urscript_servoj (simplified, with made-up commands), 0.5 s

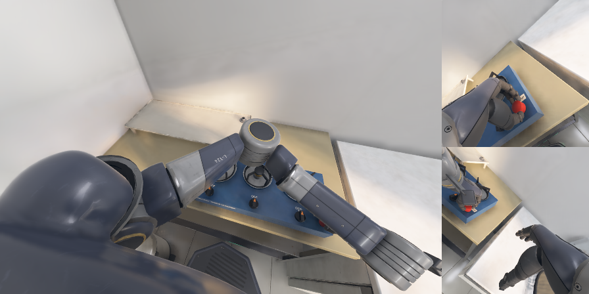R joints 98 57 -41 107 83 -108 -27, 319 -450 225, 0 0 -100, 94 34 0, 96, tips 15 -12 123, 21 106 124, 4 106 125, -13 107 122, -28 104 102. L joints -31 84 -97 74 51 -97 113, 366 -210 94, 0 0 -100, -99 -12 0, 21, tips 15 -28 124, 24 -64 126, 6 -65 125, -10 -43 56, -22 -42 51. Torso joints 633. Base. Head 28 50. Camera 101 33 609, 57 30 -77, 47 -88 0
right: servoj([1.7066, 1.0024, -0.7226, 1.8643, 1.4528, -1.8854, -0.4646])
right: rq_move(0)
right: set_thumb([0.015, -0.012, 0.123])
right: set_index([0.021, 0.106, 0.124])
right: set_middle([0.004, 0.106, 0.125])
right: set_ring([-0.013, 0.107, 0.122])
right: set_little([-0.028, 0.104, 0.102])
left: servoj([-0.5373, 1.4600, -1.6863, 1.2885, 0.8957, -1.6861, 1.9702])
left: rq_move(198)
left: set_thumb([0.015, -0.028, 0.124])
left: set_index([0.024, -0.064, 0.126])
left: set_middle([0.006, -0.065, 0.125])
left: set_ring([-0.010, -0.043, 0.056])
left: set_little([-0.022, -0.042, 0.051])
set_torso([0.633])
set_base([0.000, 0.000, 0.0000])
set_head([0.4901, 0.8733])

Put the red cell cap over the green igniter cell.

right: servoj([1.7067, 0.9997, -0.7247, 1.8647, 1.4501, -1.8841, -0.4661])
left: servoj([-0.5389, 1.4539, -1.7115, 1.2830, 0.8982, -1.6634, 1.9852])
left: rq_move(239)
left: set_thumb([0.015, -0.041, 0.121])
left: set_index([0.023, -0.059, 0.124])
left: set_middle([0.006, -0.059, 0.122])
left: set_little([-0.021, -0.041, 0.052])
set_base([0.000, 0.000, 0.0001])
set_head([0.4871, 0.8729])
